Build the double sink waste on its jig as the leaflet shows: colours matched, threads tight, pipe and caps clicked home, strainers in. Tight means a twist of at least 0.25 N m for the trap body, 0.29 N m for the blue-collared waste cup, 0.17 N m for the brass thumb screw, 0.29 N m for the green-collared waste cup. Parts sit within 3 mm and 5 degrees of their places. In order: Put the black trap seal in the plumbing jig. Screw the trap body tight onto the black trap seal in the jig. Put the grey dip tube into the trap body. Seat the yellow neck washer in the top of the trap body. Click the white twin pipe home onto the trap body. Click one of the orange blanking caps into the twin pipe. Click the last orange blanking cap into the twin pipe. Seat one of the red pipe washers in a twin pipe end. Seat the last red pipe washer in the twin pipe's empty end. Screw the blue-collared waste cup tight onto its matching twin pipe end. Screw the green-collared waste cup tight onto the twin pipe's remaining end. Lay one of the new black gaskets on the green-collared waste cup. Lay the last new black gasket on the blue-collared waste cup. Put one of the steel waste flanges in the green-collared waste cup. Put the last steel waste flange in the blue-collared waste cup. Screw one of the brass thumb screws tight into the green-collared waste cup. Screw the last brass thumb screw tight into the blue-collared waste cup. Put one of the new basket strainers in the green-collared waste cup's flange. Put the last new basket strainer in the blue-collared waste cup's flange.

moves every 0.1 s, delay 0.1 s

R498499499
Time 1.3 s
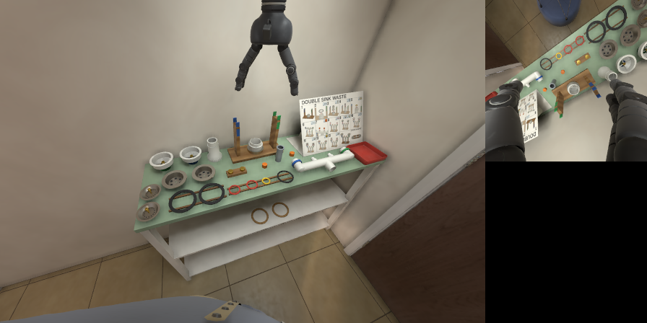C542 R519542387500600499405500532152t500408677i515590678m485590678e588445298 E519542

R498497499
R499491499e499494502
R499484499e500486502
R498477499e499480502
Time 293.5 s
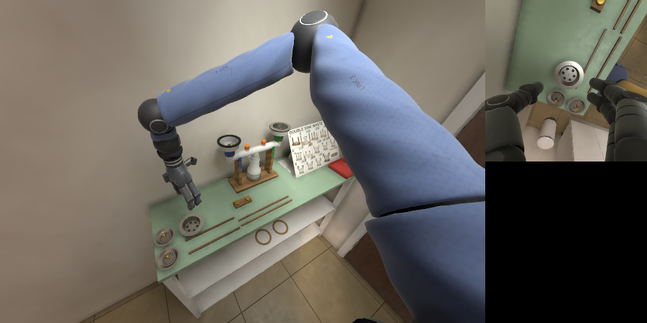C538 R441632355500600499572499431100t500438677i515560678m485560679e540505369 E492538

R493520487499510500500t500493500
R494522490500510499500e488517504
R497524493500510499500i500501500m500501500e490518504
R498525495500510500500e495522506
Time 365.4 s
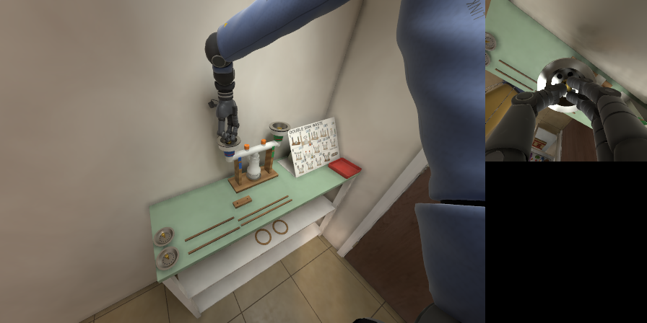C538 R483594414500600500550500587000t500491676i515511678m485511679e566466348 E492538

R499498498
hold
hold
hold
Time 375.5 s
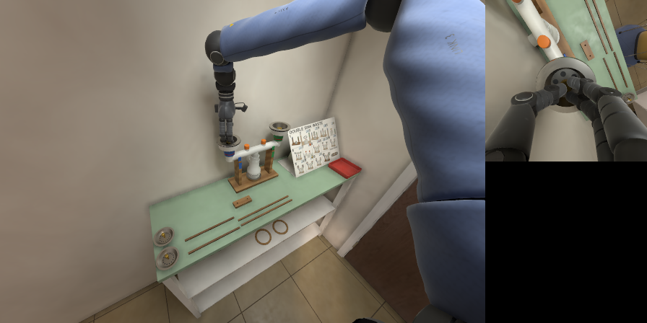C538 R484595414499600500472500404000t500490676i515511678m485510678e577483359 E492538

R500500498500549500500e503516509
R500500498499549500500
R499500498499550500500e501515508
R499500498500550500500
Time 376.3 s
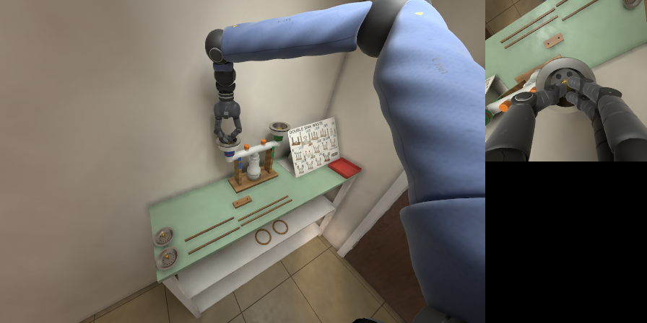C538 R484595414499600500402499520000t500490676i515511678m485511678e580495364 E492538

R499500498500546500500e496497499
R499500498500544499500
R499500498500544500500e498506503
R499500498500544500500e499503502
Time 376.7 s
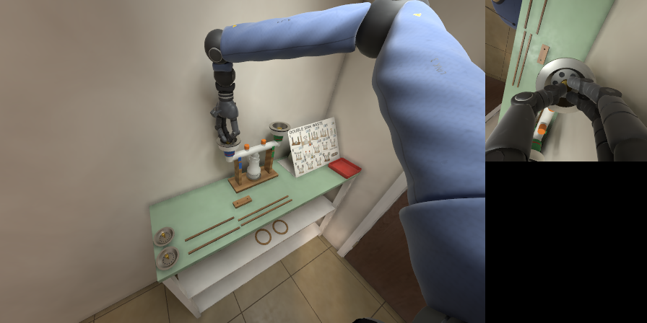C538 R484595414500600500437500577000t500490676i515511678m485511678e580494364 E492538

R499500498500532500500
R499500499500514500500
hold
R499500498500500500500
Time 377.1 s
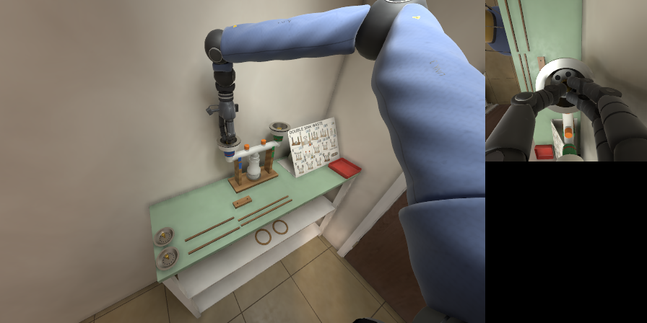C538 R484595414500600500462500593000t500490676i515511678m485511678e580495364 E492538

hold
hold
Rt500510495i500492497m500493497e496497499
Rt500502498i500498499m500499499
Rt500494500i500504500m500505500e495493497
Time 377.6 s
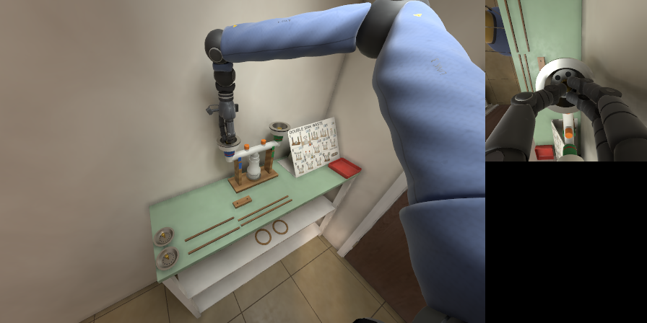C538 R484595414500600500462500593000t500490676i515511678m485511678e579494364 E492538

R499498499500498500500t500492500i500506500m500506500
R499497499500488500500t500491501i500507501m500507501
R499497498500472499500t500495501i500504501m500504501
R499497498500459499500m500501500
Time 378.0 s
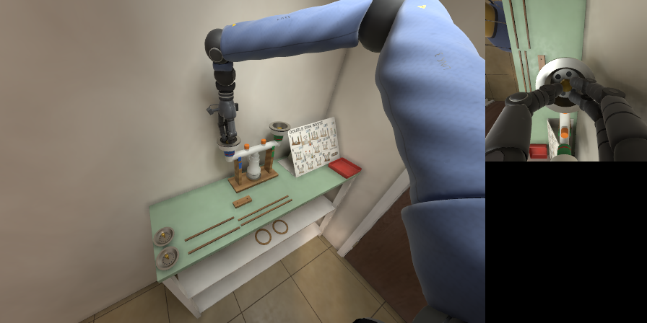C538 R484594414500600500444500583013t500482676i515517678m485517678e578490362 E492538

R498498498500453500500
R499498499501451500500e497489495
R500499499501451500500
R499498498500451500500e495488494
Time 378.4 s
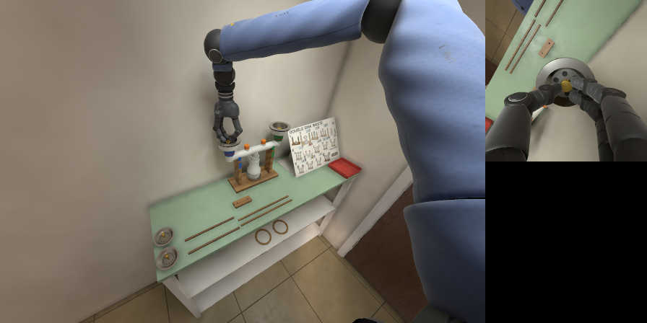C538 R484594414500600500403500525013t500481677i515517678m485517678e577486360 E492538

R499499498500451500500
R499498499500451500500e493487494
R499498499500450500500
R499498499501450500500
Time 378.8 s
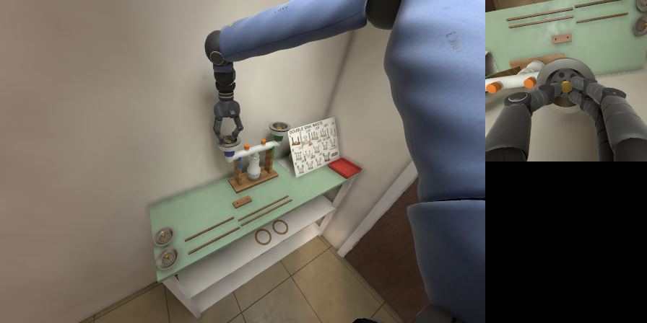C538 R484594414500600500412499453013t500481677i515517678m485517678e574479356 E492538

R499499499501451500500e491487492
R499498499501451500500
R499498498500451500500
R499499498500450499500e489487492
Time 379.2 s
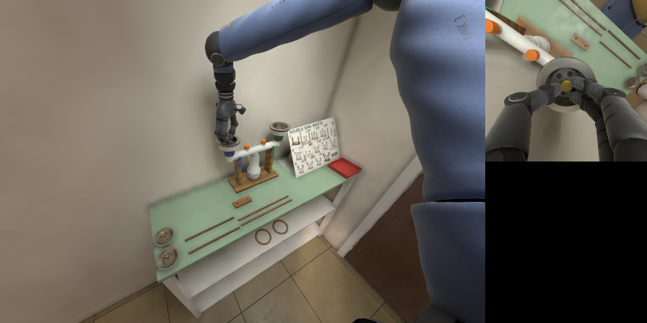C538 R484594414500600499467499406013t500481677i515517678m485517678e571473353 E492538

R499499499501449500500
R499498499501448500500e487485490
R500498499500448500500
R499498499500448500500
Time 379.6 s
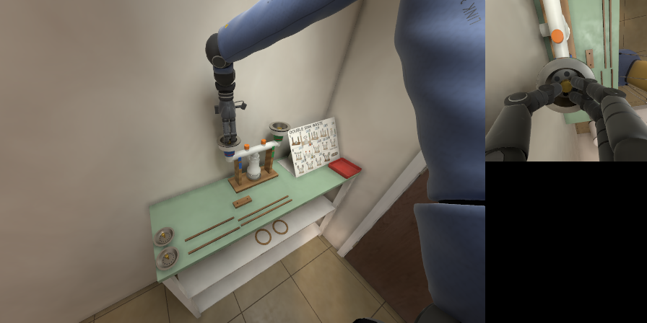C538 R484594414500600499542499409013t500481677i515517678m485517678e566466348 E492538

R499499499501448500500e484486489
R499499498501449500500
R498498498500449500500
R499498498500448500500
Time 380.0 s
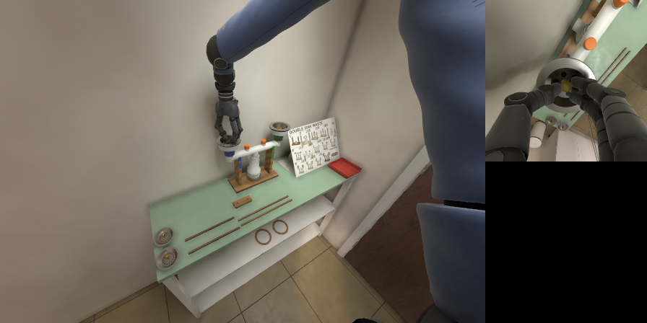C538 R484594414500600499594500465013t500481677i515517678m485517678e559459342 E492538

R499498499500447500500e481487488
R499499499500447500500
R499499499501449500500e489495495
R499500498501452500500e499501501
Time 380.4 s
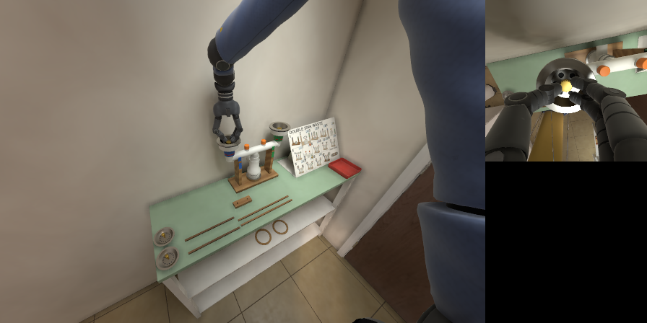C538 R484594414501600500591499542013t500481677i515517678m485517678e552453337 E492538

R500501499500453500500e500504504
R500501499500454500500e499504504
R499500498500468500500
R498499498500487500500
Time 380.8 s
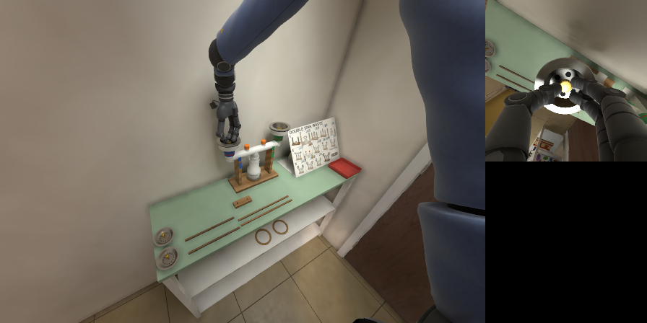C538 R484595414500600500549500587013t500481677i515517678m485517678e552453336 E492538

Rt500501500
hold
Rt500503500i500496500m500498501e502505505
Rt500505500i500494500m500496501
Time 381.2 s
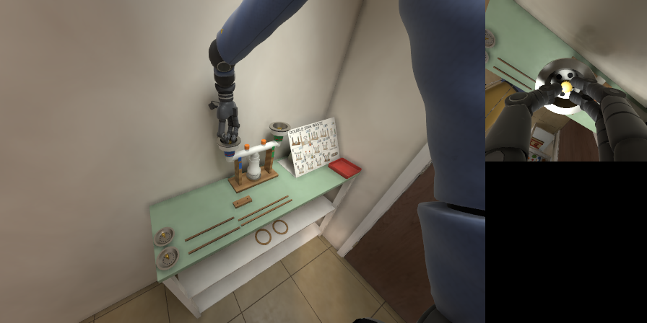C538 R484595414500600500547500588012t500482677i515517679m485517678e552454337 E492538

Rt500505500i500494500m500495500e506508508
R499499499500501500500t500500499i500494500m500494500
Rt500498500i500494500m500494500e507509509
R499499499m500494500e507509509
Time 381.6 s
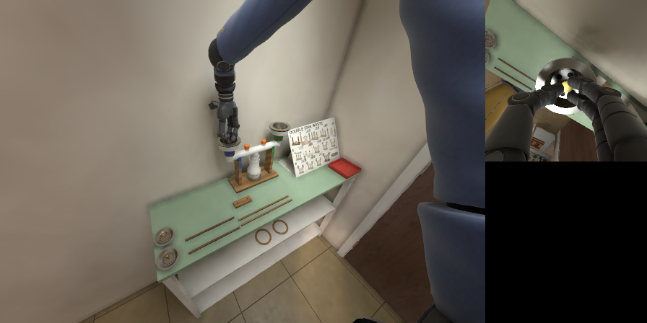C538 R484595414500600500548500588004t500484676i515510679m485511679e555456339 E492538

R499499499500502500500t500506498i500497498m500498498e507509509
R499499498500514500500t500511496i500494496m500495496e508511510
R499499498500530500500t500515494i500491495m500492495
R499499498500543500500t500510496i500492496m500493496
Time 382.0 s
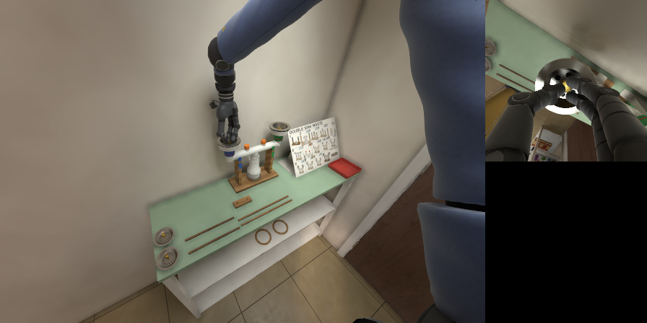C538 R484595414500600500566500575000t500489675i515509678m485510678e560459342 E492538

R499499498500549500500t500510496i500491496m500491496
R499499498500551500500
R499499498499552500500
R499499498499552500500e509518514
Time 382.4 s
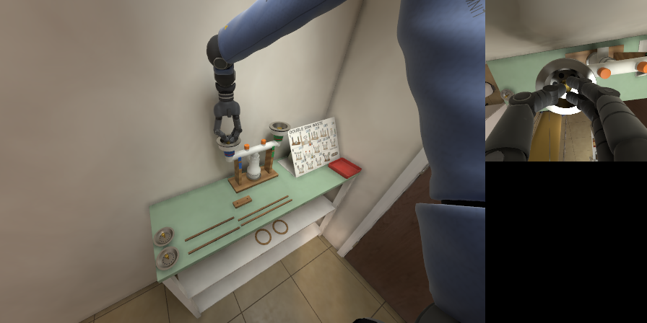C538 R484595414499600500600501509000t500489675i515509678m485510678e567466348 E492538

R499499498500552499500
R499499498500552499500
R499499498500551500500
R499499499499551500500
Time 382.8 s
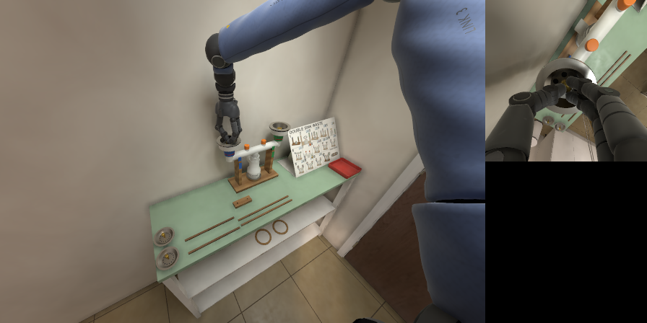C538 R484595414500600500577500436000t500489675i515509678m485510678e572473353 E492538

R499499499499551500500e506518511
R499499499500550500500
R499499499500549500500
R499499499500549500500e505517510
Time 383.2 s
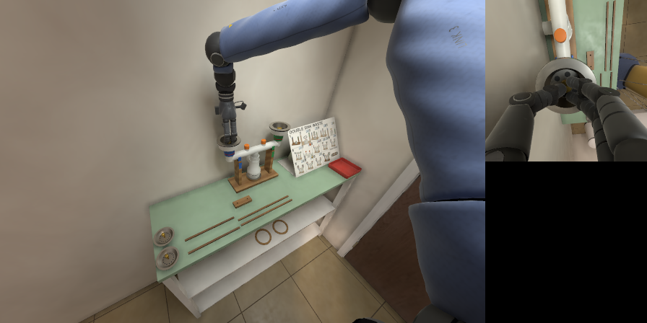C538 R484595414500600500513500401000t500489675i515509678m485510678e575480357 E492538

R499499499500549500500
R499499499499550500500e503516509
R499499499499550500500
R499499499500549500500
